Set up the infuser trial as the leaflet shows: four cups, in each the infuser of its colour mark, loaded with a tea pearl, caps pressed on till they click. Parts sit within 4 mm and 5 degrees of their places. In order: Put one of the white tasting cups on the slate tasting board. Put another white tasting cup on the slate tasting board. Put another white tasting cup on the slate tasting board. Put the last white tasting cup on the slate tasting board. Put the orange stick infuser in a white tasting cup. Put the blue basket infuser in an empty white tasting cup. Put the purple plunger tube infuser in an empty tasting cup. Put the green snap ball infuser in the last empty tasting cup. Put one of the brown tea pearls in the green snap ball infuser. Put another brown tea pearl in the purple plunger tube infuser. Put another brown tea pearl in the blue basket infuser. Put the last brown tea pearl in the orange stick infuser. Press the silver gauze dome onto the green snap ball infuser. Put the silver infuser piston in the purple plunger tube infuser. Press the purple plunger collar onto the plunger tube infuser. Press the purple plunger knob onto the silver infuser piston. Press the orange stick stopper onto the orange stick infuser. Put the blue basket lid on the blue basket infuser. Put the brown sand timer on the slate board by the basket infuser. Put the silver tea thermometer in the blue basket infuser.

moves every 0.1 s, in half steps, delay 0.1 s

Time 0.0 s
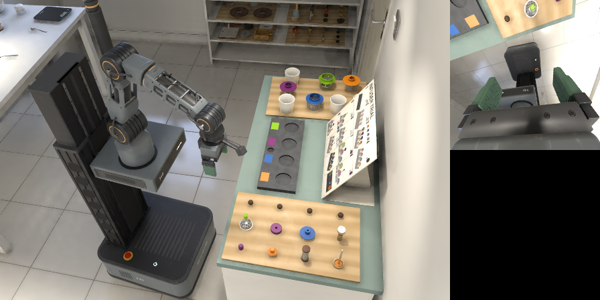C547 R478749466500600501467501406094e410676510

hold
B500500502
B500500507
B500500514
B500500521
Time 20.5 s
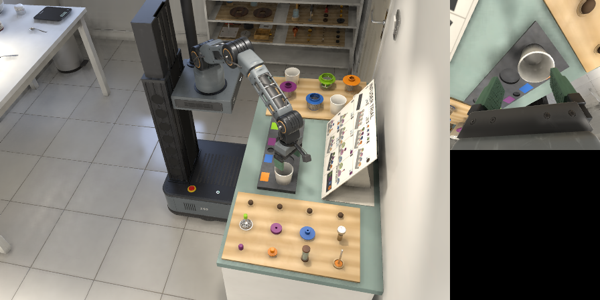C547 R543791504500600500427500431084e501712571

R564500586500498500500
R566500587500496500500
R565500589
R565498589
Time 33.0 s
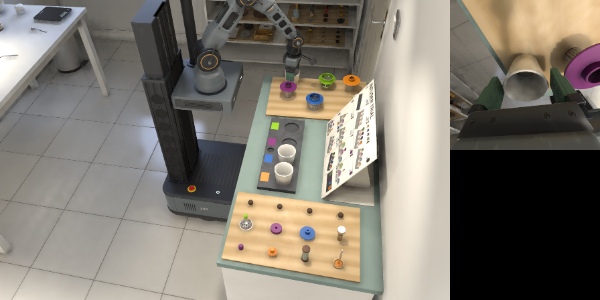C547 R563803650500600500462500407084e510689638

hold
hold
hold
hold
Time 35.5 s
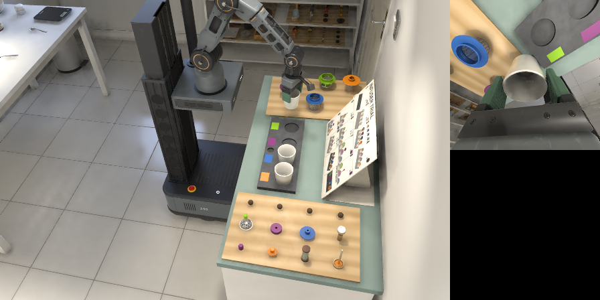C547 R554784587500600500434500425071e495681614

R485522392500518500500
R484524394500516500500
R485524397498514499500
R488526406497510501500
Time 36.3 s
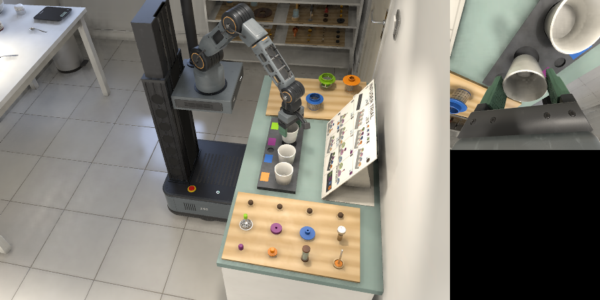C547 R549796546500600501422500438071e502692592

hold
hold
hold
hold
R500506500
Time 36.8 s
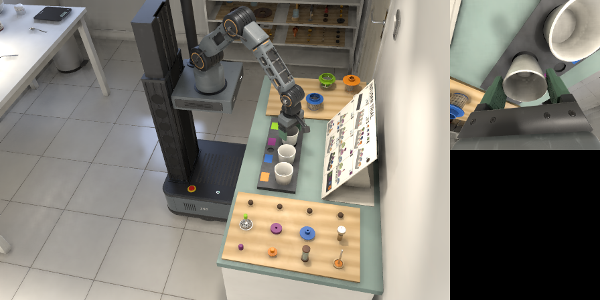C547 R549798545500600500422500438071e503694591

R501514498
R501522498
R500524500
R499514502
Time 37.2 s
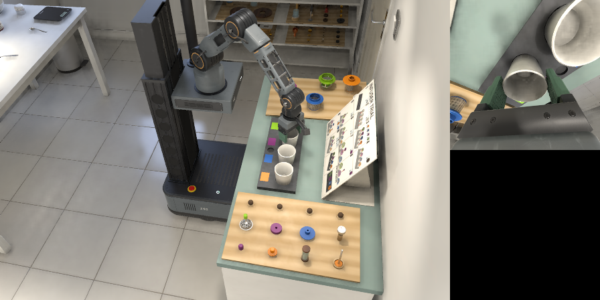C547 R549801545500600500422500438071e504696589

hold
R500502500
hold
R500502500500500500514
R500502500500500500509
hold
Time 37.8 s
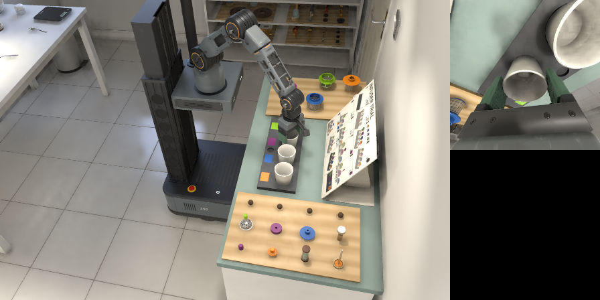C547 R549803545500600500422500438071e504697589

R500500500
R500494500
R500468500
R506446507
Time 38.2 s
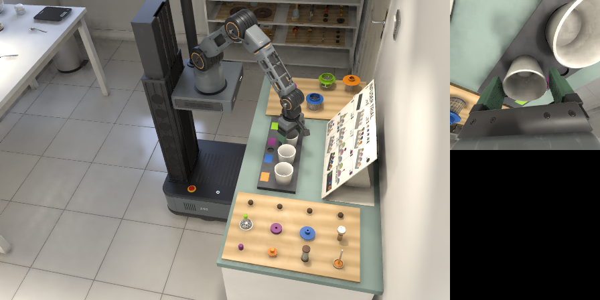C547 R549802545500600500422500438080e504696589

R529448533498498499500
R556466561496496498504
R570482574495492496500
R571490576494486495500
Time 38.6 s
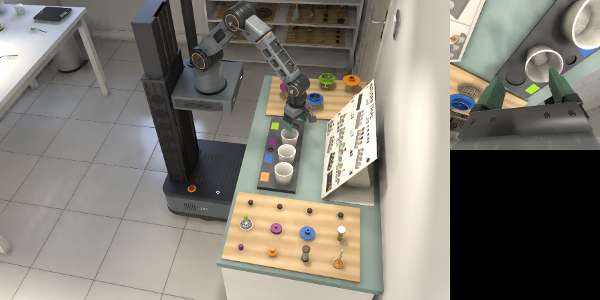C547 R557792554501600498423500436080e503692596

R571494576494482493500
R573494577493482492500
R573492575493482492500
R573492577493482490500
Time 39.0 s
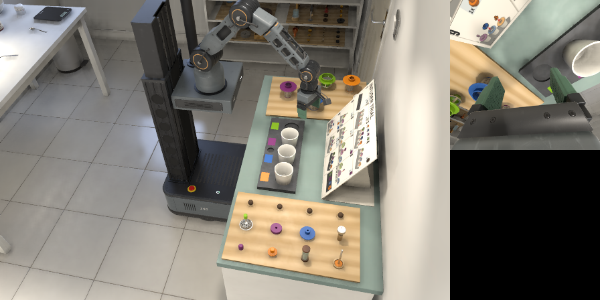C547 R573791571506600493432499427084e508691604

R573494575493482490500
R575494572495482491500
R581496563495482491500
R589496556494482489500
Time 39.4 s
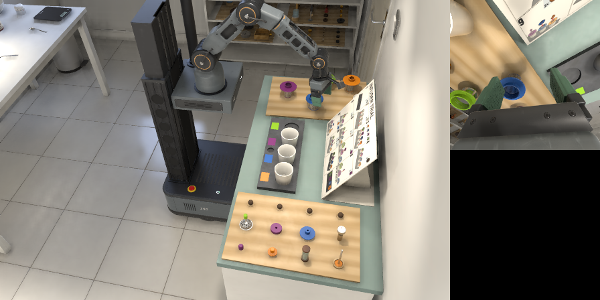C547 R587789585513599490441500419084e514693612

R595494543494480489500
R601496528495480491500
R604498512495482491500
R604500499496484489500
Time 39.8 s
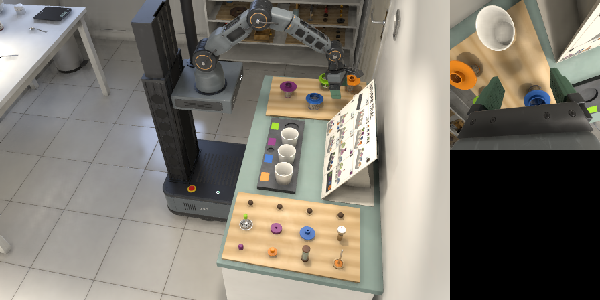C547 R608788595521597488454500411084e524702616

R597504489498488490500
R584512485498492495500
R559528487499496497500
R535538492
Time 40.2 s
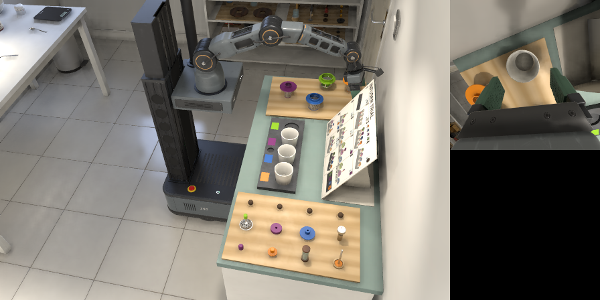C547 R629789594527595488462500407084e535720615

R513526495
hold
hold
hold
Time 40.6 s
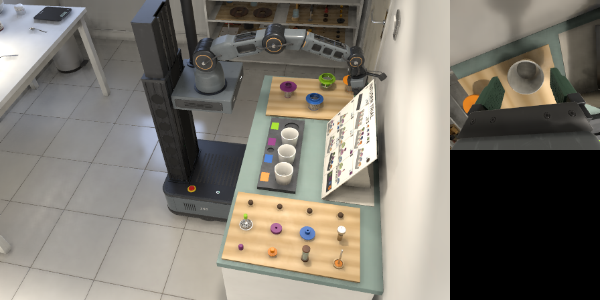C547 R633795593528595489463500407084e538729614

R501500498
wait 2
R500516500
R500530500
R500536500
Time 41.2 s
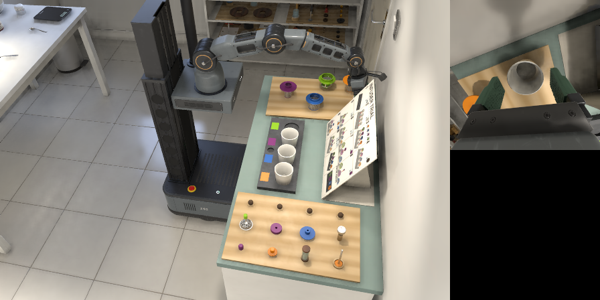C547 R633796593528595489463500407084e538729614

R500534500
R500522500
hold
hold
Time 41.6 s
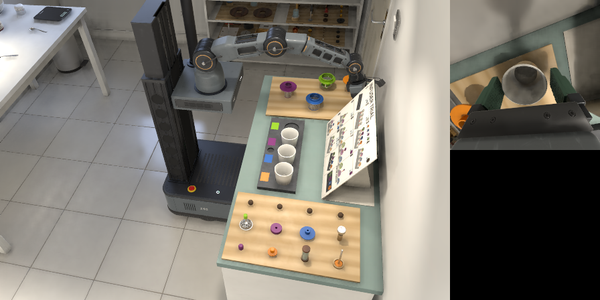C547 R633803593528595489463500407084e539733614

R500500500500500500483
hold
hold
hold
hold
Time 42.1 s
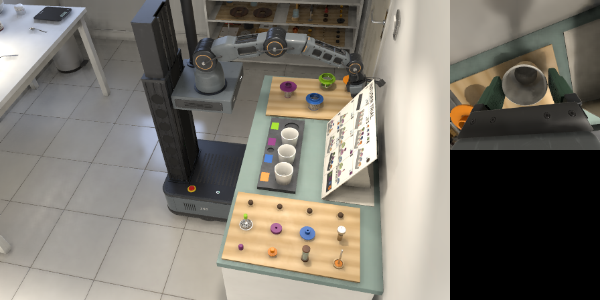C547 R633803593528595488463500407074e539733614

hold
hold
R500500500500500500496
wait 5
R497472501
R495440502501502498500
R484414501501506498500
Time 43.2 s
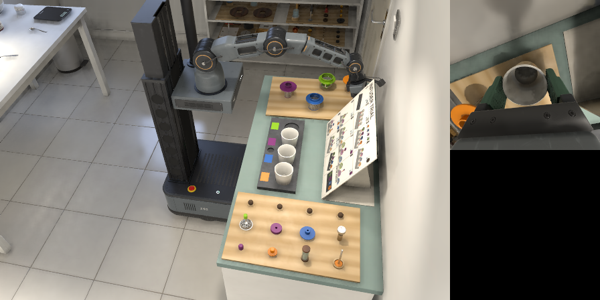C547 R633801593528595488463500407071e539731614

R465410504500512500500
R438432507499516502500
R412462506499520502500
R398488493500522500500
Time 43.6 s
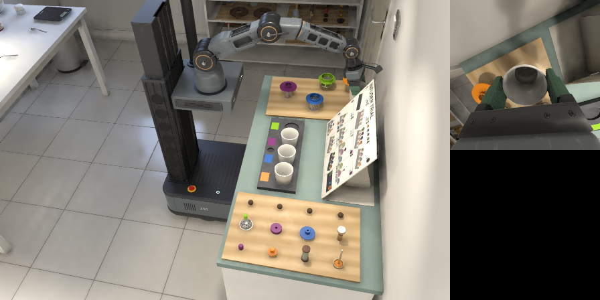C547 R625784594528595486455500411071e532713616

R393502480500524500500
R396510468502524501500
R398510463501524503500
R397512455499524502500
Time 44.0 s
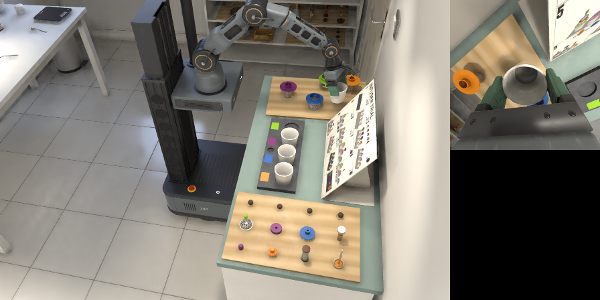C547 R605783591526595482442500419071e518696616

R398512454500524500500
R400512454500522500500
R400510454499522502500
R400512454499522502500
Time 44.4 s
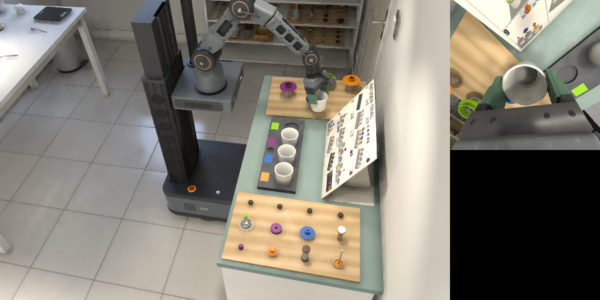C547 R580786581522595478427501431071e506687614

R404518456500522500500
R418528463502516501500
R434540470501510503500
R461546480
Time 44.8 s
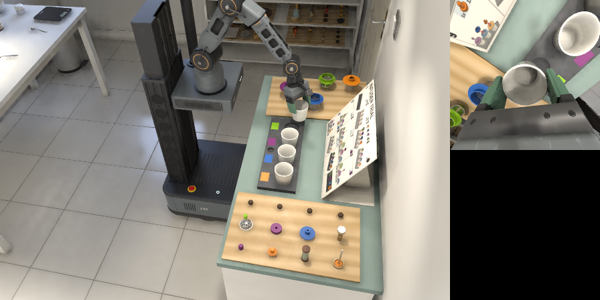C547 R560790572518595475418501443071e498683611

R482544492
R495526498
R498508499500502500500
hold
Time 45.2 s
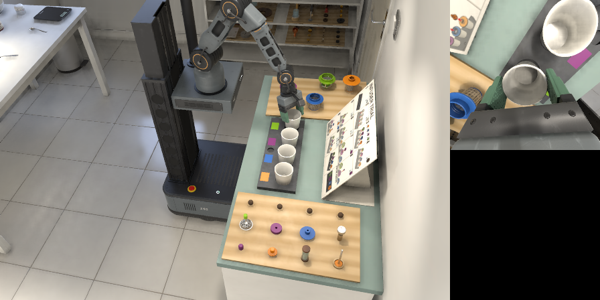C547 R554799569517595475417500445071e500685608

hold
hold
R498504499
R495510498
R496518498
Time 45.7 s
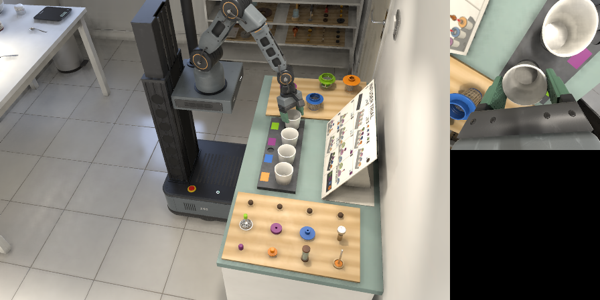C547 R554799569517595474416500445071e501685608

R498522499
R500516500
hold
hold
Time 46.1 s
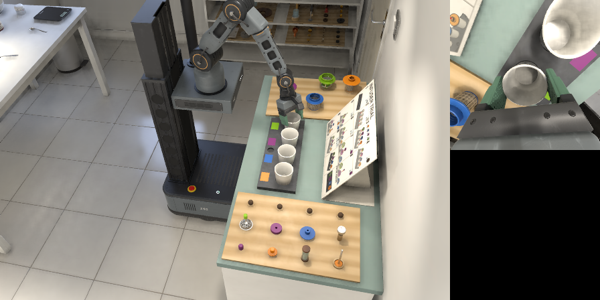C547 R554803569517595474416500445070e503687606

R500502500500500500514
R498502499500500500510
hold
hold
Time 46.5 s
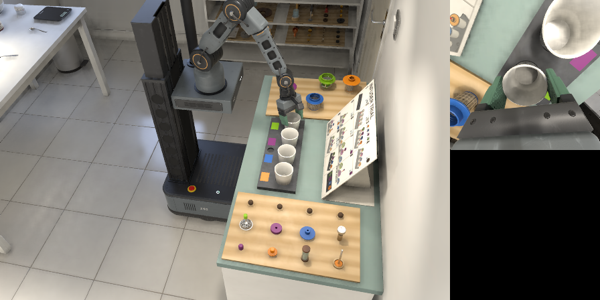C547 R554803569517595474416500445070e503687606

R500500500
hold
R500494500
R500470500
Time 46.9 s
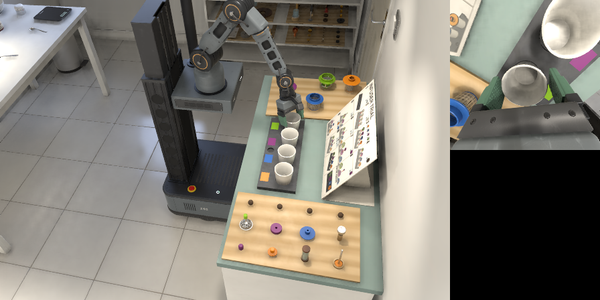C547 R554803568517595474416500445080e503687606

R504444502
R519434515
R541440530500498500462
R563464546500494500500
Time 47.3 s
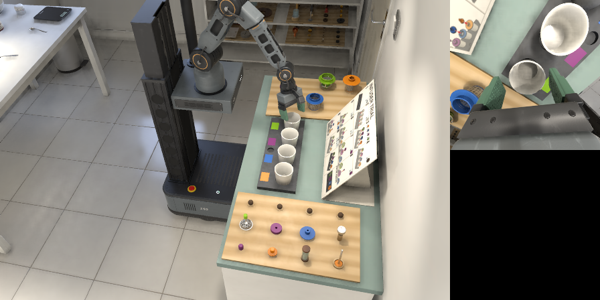C547 R555793570517595474416500446080e497683610

R577486557502490501500
R584498562502486501500
R584498562502484501500
R584498562502484501500
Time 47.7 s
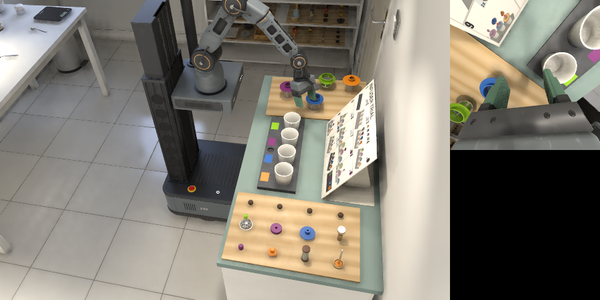C547 R571788581518595476420500440058e502684615

R584500562502484501500
R582500561502484501500
R582498561502484501500
R584498562502484501500
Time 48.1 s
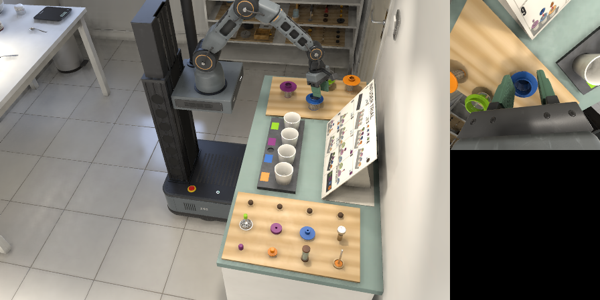C547 R587788593519596479427499431042e513690619

R584500562502484501500
R582500561502484501500
R582498561502484501500
R582498561500484500500
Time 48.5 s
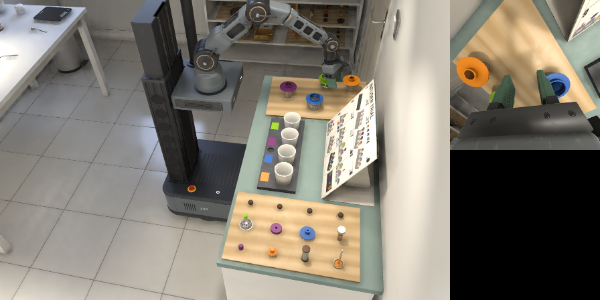C547 R606787607520596482436499423042e523700624

R580500561501486498500
R575506556503490499500
R565514550502492501500
R546526534
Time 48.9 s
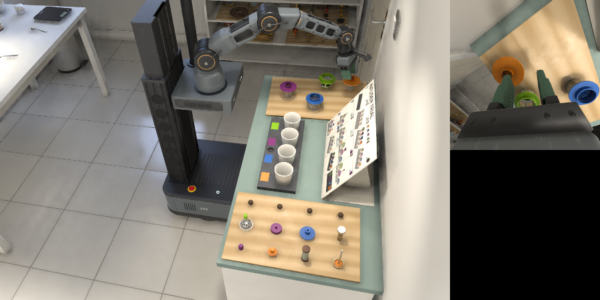C547 R625787622521597486445500416042e534715629

R527534519
R512524508
hold
hold
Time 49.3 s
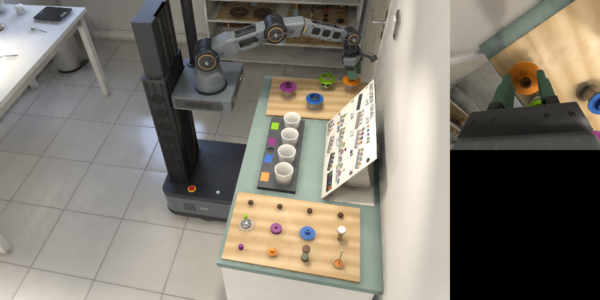C547 R632793628521597486447500415042e539728631

R501500498
hold
hold
hold
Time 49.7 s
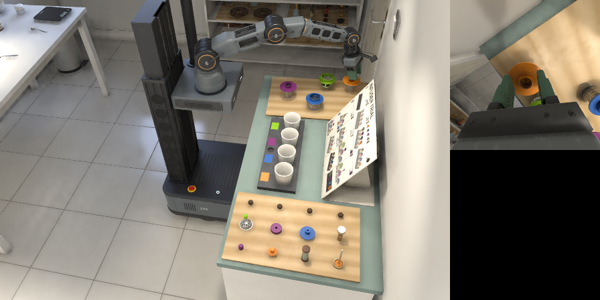C547 R632793627522597486447500415042e539728631

R502510501
R501520503
R501526503
R501524503
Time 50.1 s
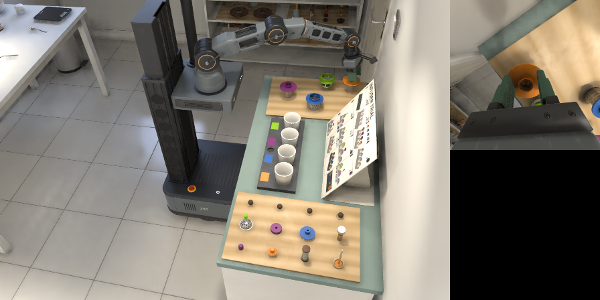C547 R633796628522597486447500415042e539729631

R502514501
hold
hold
R498500499500500500481
hold
